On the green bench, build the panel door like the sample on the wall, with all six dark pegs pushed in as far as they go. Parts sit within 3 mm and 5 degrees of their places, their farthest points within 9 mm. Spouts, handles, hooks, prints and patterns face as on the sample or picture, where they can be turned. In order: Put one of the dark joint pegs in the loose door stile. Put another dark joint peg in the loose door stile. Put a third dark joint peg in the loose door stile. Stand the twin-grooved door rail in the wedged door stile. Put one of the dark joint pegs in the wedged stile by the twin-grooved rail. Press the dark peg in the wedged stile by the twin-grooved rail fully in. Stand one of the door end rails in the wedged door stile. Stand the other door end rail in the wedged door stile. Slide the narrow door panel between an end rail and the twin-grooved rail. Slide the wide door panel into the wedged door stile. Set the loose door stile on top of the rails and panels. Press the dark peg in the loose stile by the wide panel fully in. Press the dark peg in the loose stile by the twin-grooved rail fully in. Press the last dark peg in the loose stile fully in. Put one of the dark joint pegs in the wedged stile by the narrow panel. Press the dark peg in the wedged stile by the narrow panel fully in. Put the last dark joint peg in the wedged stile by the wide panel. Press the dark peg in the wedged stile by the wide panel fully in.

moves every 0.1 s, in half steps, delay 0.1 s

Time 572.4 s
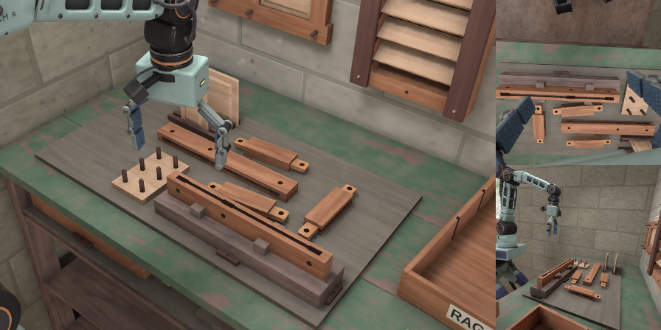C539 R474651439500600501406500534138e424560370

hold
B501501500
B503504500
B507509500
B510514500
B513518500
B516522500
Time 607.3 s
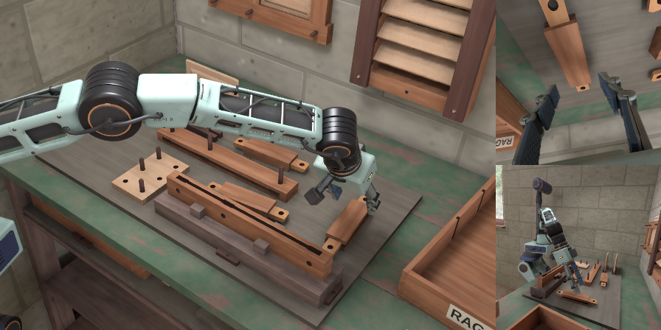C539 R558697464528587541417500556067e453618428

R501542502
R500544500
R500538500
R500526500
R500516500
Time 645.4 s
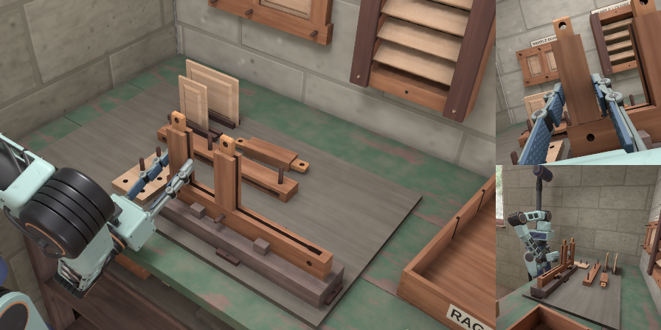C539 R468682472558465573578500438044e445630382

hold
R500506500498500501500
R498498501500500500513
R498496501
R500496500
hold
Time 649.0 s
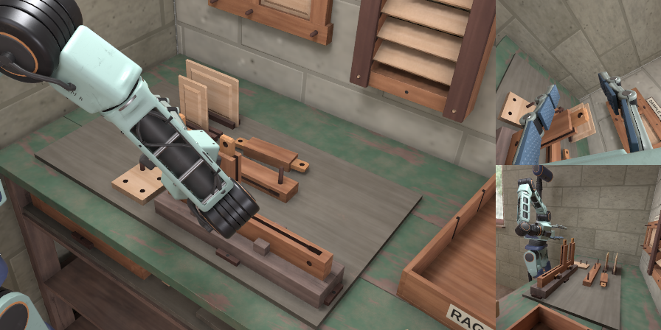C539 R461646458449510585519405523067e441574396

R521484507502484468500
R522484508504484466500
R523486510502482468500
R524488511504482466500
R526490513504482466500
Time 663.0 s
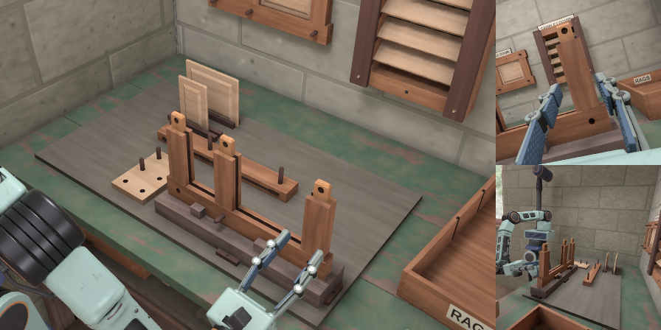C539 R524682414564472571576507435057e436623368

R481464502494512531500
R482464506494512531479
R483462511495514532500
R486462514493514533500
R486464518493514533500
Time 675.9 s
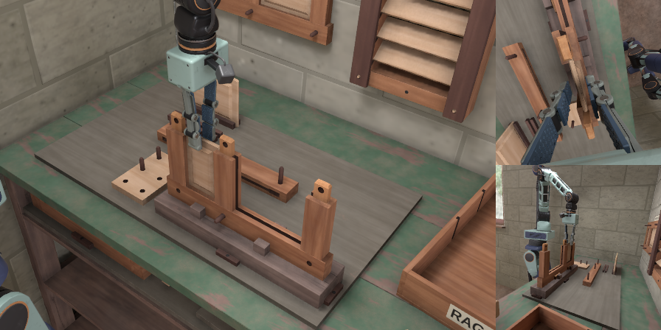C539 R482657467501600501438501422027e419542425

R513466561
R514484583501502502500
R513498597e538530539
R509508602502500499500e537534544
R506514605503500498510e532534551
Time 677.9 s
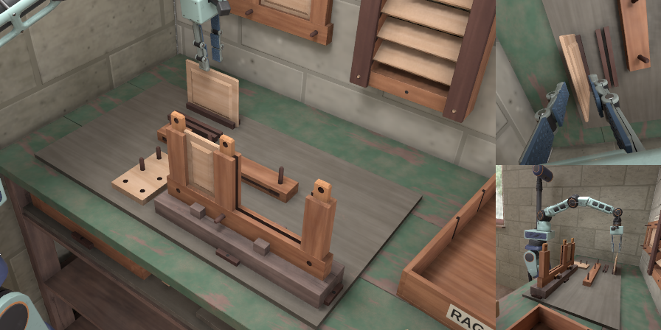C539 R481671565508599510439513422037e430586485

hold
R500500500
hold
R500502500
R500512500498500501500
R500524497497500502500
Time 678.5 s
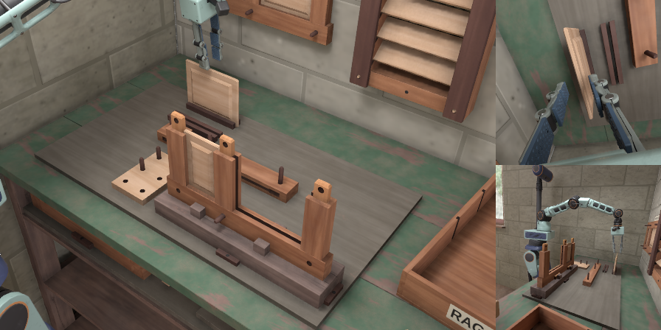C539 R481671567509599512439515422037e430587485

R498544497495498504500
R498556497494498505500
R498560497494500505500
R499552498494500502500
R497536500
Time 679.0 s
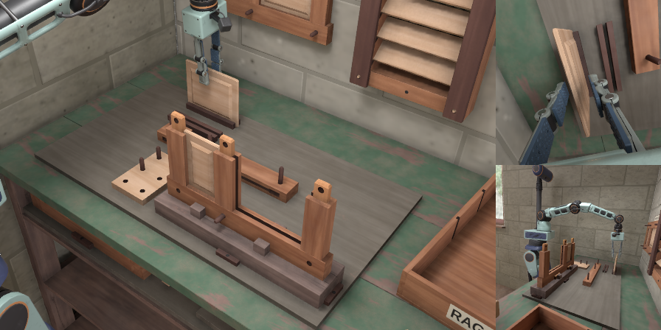C539 R481683566505600507439509421037e431596489

R499522498500500500500
R502508499
hold
R500500500500500500463
hold
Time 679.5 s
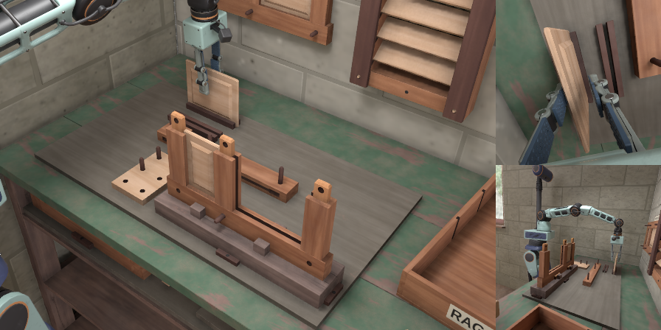C539 R481689566504600506439508421036e431600490

hold
hold
hold
hold
hold
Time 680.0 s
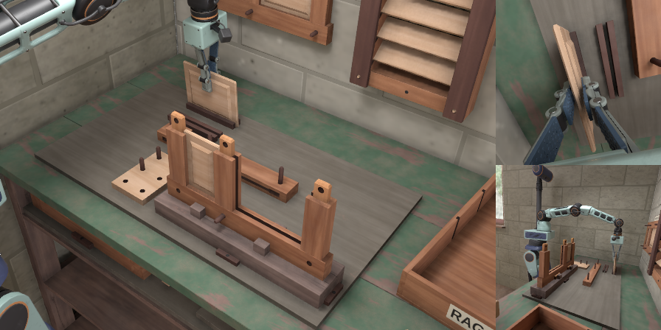C539 R481689566504600506439508421014e431600490

hold
R500494500
R499484498
R501468494
R503454485
R511444469
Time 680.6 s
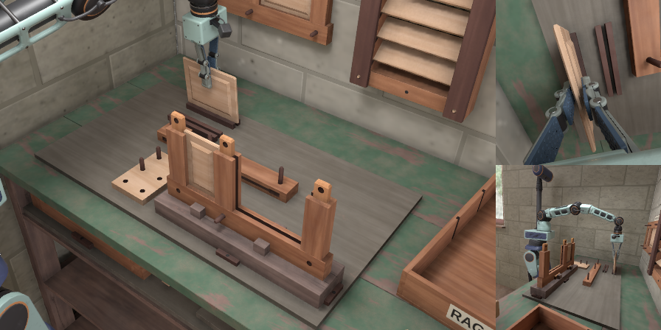C539 R481683564505600506439508421014e431595488

R517442451500500503500e521446453
R526448429e527444441
R533454416498500504500
R532456411499498506500
R532456408
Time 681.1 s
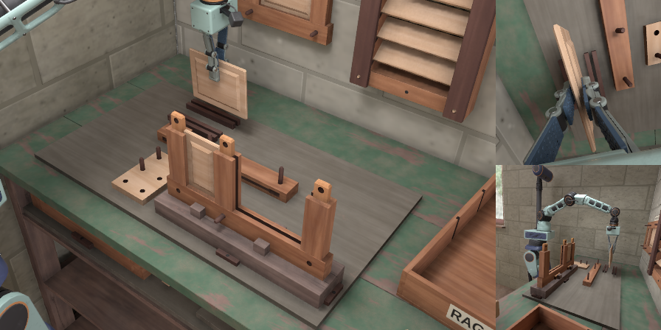C539 R488669545502600506439506421014e437579471

R531456407
R531454410498500504500
R531456410
R531458407
R528456407498500501500
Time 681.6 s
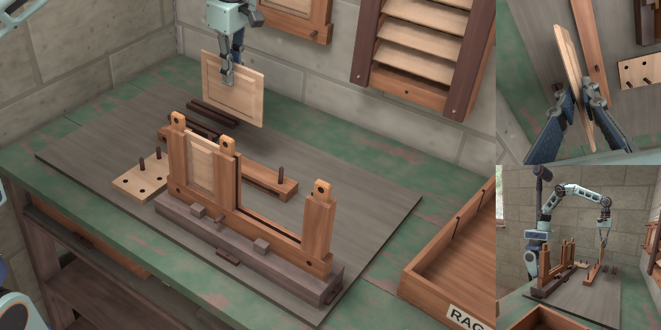C539 R497657519500600505439504421014e438567453

R528454407
R528456409497500502500
R527456408
R528456407
R525456406497502500500
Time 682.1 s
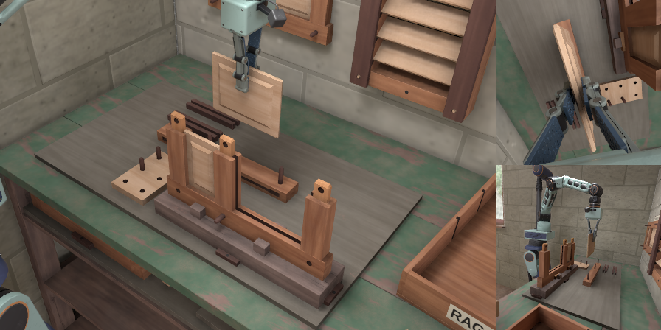C539 R504645494499600504440503420014e436559439

R524456405
R524456407
R524456405497500500500e493490455
R523458406e494492457
R524458405497500500500
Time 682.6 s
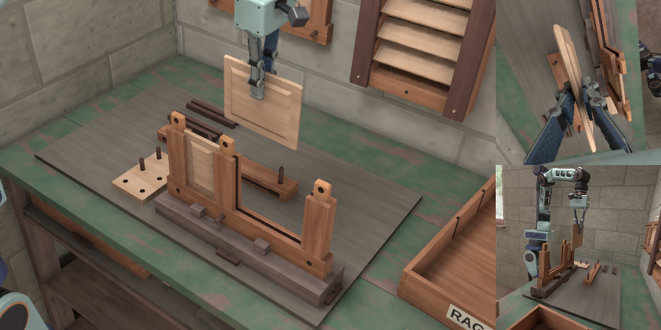C539 R510635470500600502439502421014e434555429

R523458406
R519462414497500500500
R516466424
R512474444
R508484465499502498500
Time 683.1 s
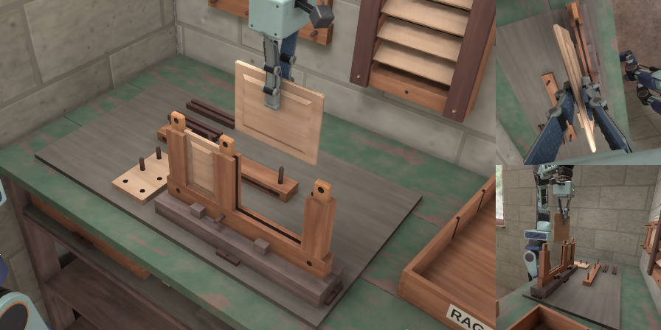C539 R515624447500600501439501421014e432554420

R503492485
hold
hold
hold
R498502497
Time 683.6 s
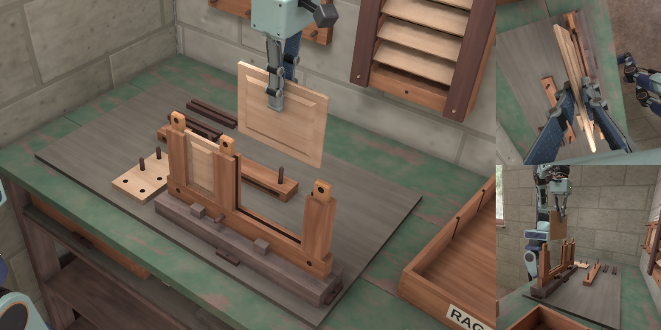C539 R516623444500600500438501421014e432553419

R495504494498498501500
R493508491
R493512491497498500500
R494516492
R496518495
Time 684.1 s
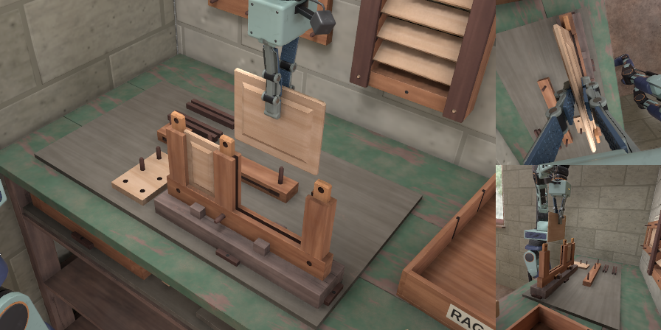C539 R514625442500600499439499420014e431553418

R499524498
R500528500
R500532500
R500540500
R500546500
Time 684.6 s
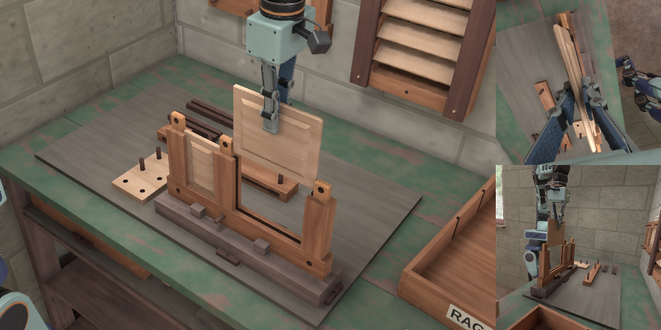C539 R514633441500600499439499420014e431553417

R500552500
R500558500
R500566500
R500568500
R500568500
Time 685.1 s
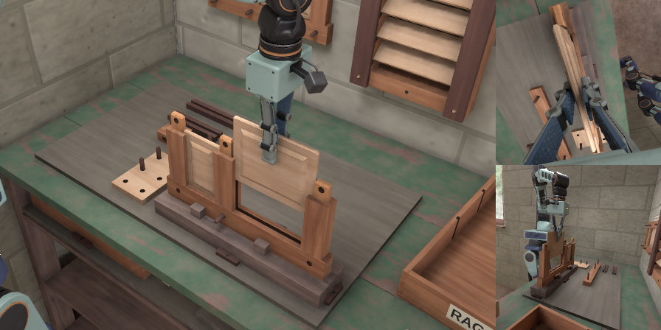C539 R514650441500600499439499420014e434556416

R499564498500500500500e518522491
R499562498
R500554497
R500540500
R500524500
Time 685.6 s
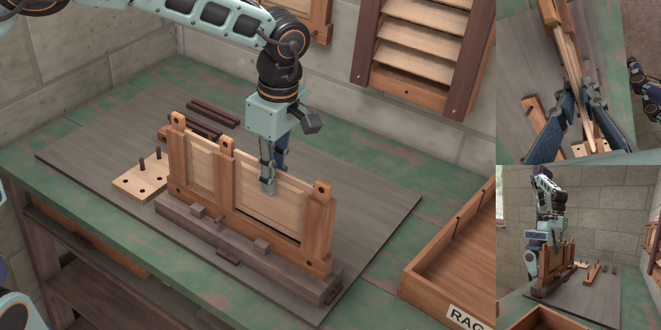C539 R514667441500600499439499421014e438562414

R500512500
R499506498
hold
hold
R500502500
R500498500500500500513
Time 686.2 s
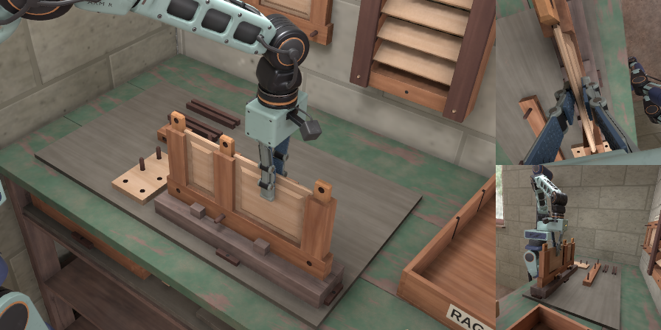C539 R514669441500600499439499421014e439563415

hold
hold
hold
R500498500
R500490500
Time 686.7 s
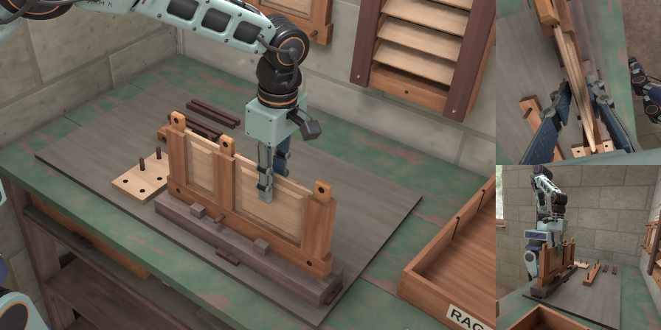C539 R514668441500600499439499421027e439563414

R500478500
R500460500
R500446503
R501438507
R501438517
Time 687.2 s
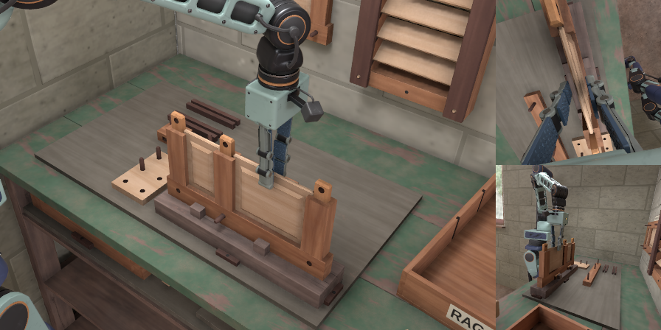C539 R514658442500600499439500421027e437560415

R502450542
R501470566499502498500
R497496584
R492514593500500497500
R485532598
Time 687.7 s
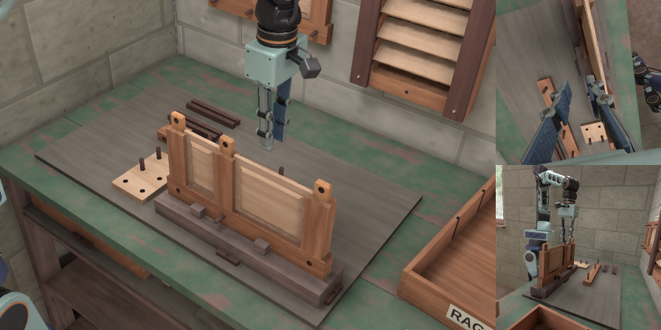C539 R514651460502600499439500421027e436558425

R479544593502500499540
R474554587502500499540
R470562582502500499540e513520536
R467566577500500500532e516524536
R467568574
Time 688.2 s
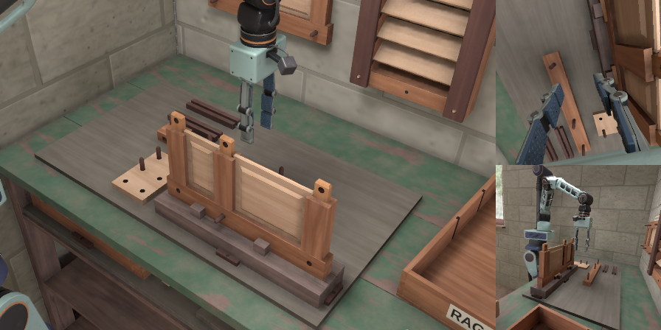C539 R506666484502600499439501421066e440563436

R466570573
R463570572
R463570572503498500500
R463568572
R468560566501500502500
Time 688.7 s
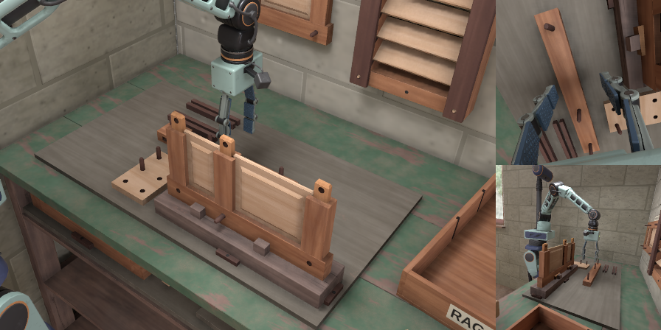C539 R498684502501600500439501421071e443570447

R470552559501500502500
R479538545
R487522528
R494508512
hold
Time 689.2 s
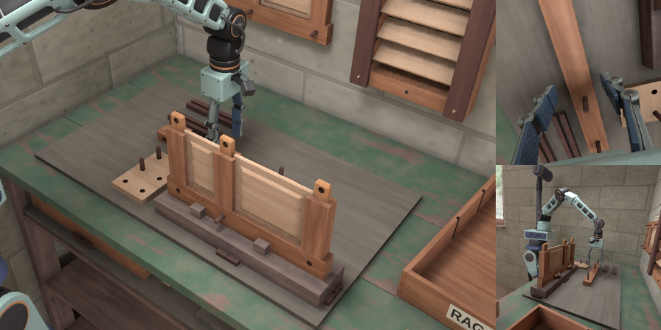C539 R491694515501600500439501421071e444578457

hold
hold
R500512500501498502500
R501526502
R503542500
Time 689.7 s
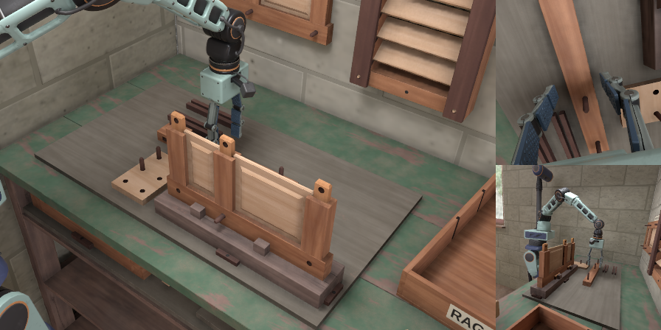C539 R492697515500600501440501420071e445580457

R502548499
R499538498
R501520502
R498508501
hold
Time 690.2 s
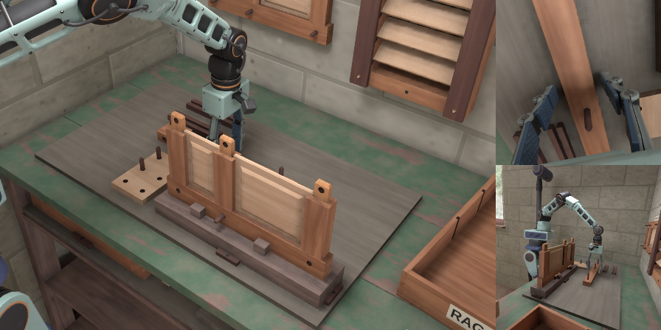C539 R492705515500600501440501420071e446585459

R500500500
hold
R500500500500498500460
R500500500500498500460
R500500500500500500460
R500500500500500500460
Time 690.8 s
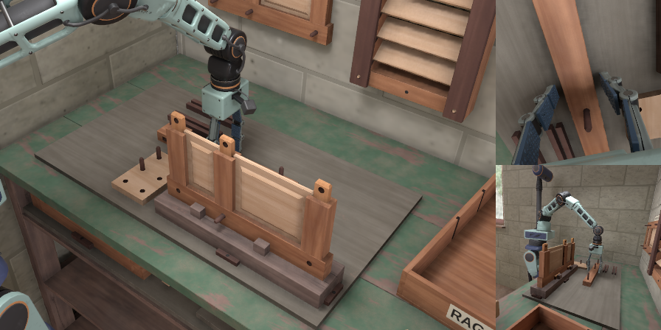C539 R492705515500600501441501420060e446585459

R500500500500500500460
R500500500500500500490
R500500500500500500490
R500500500500500500490
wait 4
R500492500
R500484500
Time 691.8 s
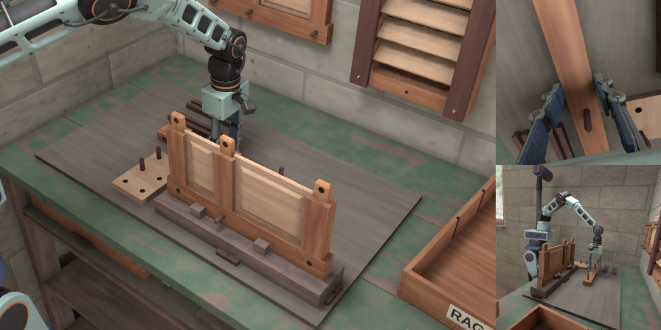C539 R492705515500600501440501420048e446585459

R502466499500500497500
R505450493503502495500
R510436487509502488500
R517430479514504482500
R521428471517504476500
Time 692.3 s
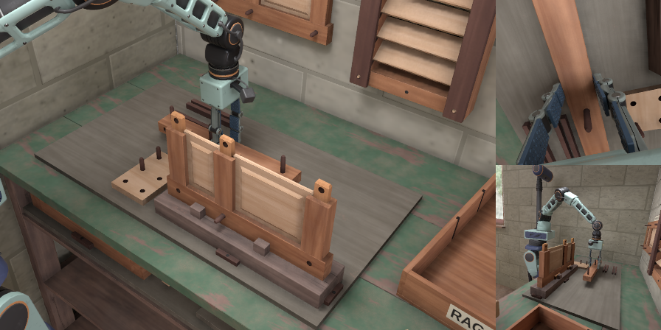C539 R493695513505600504440506420048e443576455

R524430463520506474500e460420443
R523430459523506471500
R521430458525506473500
R518428455525506473500
R517426451525506473500
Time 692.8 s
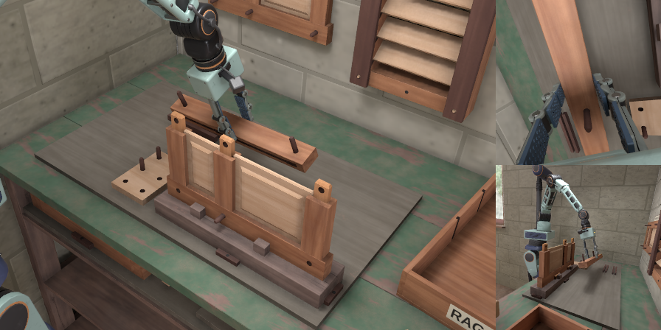C539 R499674502534591525442541430048e428550439

R515426448526506475500
R515426445527506476500
R513428442530504476500
R510432441530502476500
R507436438530502476500e466482448
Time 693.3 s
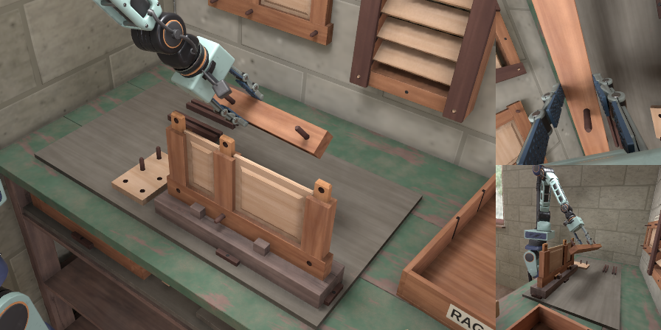C539 R503654487555570545453571447048e414539423

R505440435530500476500
R502446432530498476500
R501454430531496478500
R498466430531494478500
R494476428533494477500
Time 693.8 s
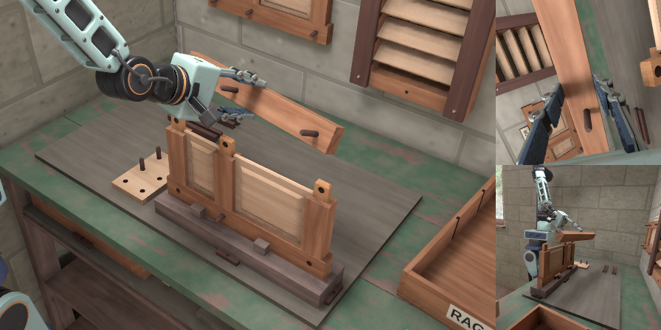C539 R503641470566545561469589467048e409538412

R492490428530492476500
R488504430528488478500
R486518434525486477500
R487526441522488480500e540586412
R491524459516492485500
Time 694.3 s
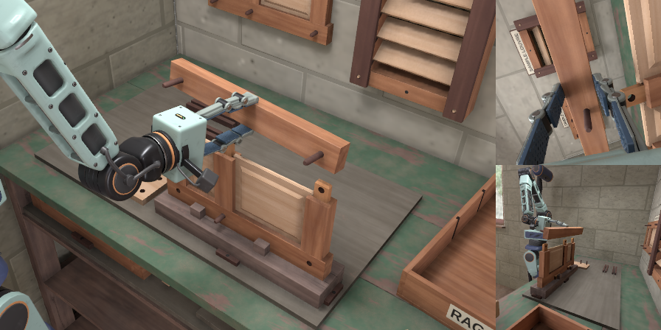C539 R500640451565512575492599491048e419552390

R493516475511494491500
R495508491
hold
hold
hold
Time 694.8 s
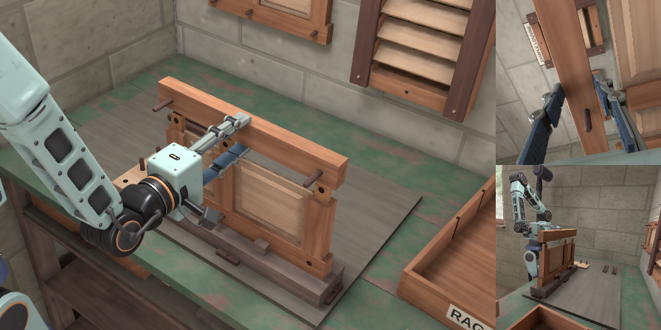C539 R499644444561501579499600500048e423563381

R501500502500500497500
R500502500
R500506500500500497500
R500510500500500497500
R501512502
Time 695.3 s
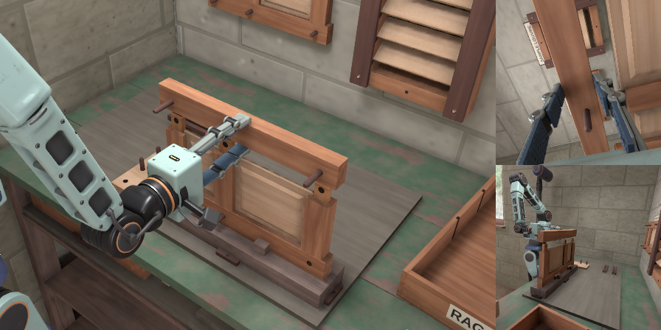C539 R499645444561500579501600499048e425565380

R500512500
R500512500
R500512500
R500512500
R500512500498500501500
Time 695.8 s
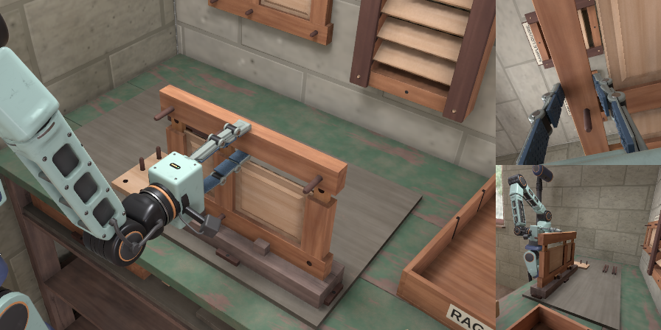C539 R499648444561499579501600500048e426567379

R500512500
R500510500
hold
hold
R500498500
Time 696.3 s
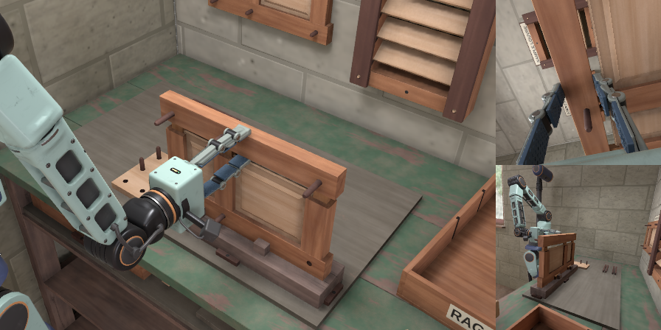C539 R499651444561500579501600499048e427569379

hold
hold
R500502500
R500506500
R500514500
R500522500
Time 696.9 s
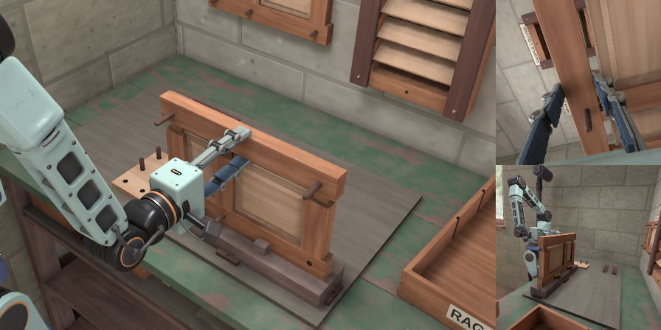C539 R499651444561500579501600500049e428570378

R498530501497500500500
R500532500
R502526499
R500520500495500504500
hold
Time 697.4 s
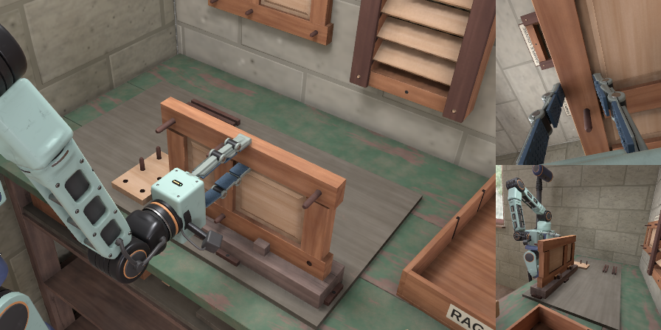C539 R499656444561499580502600500049e430574377

hold
hold
R500502500498500501500
R500498500500500500513
hold
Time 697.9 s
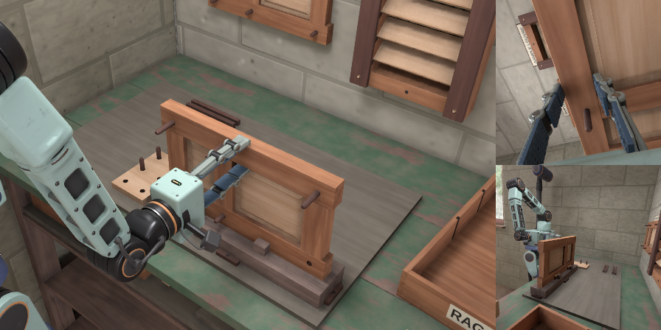C539 R499656444561499579501600500049e430574377

R500498500
hold
R499500498
R494500492
R488500484
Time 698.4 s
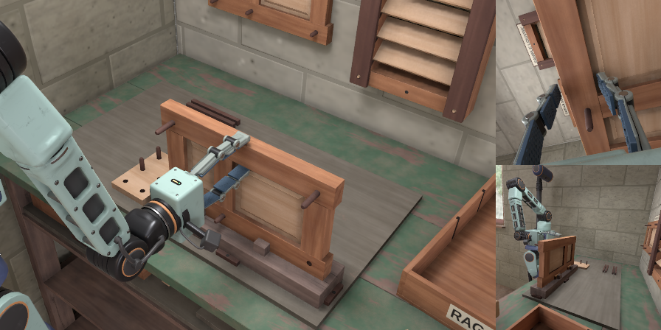C539 R499656444561499579501600500062e430574377

R477498477495500504500
R470496475491500507500
R465494479484500512500
R464492487478500517500
R465490494473500521500e450416547
